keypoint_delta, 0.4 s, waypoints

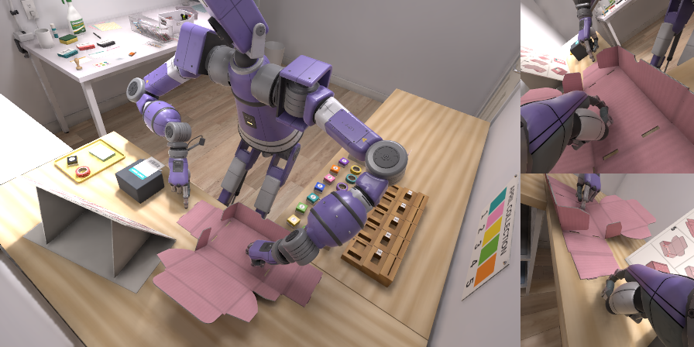R -207 825 741, -5 100 3, 12 4 -99, 0, tips 33 78 94, 29 110 121, 5 40 64, -10 38 59. L 84 824 467, 5 100 -3, 86 -6 -51, 0, tips 33 -78 94, 28 -110 121, 6 -40 64, -10 -38 58. Base. Camera 838, 6 69 72, 100 -9 0

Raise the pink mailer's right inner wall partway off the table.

R502515506533501478531497478t500500500i500500500m500500500r500500500 L497514503514497492514499492t500499500i498513504m500500500r500500500 B500500500
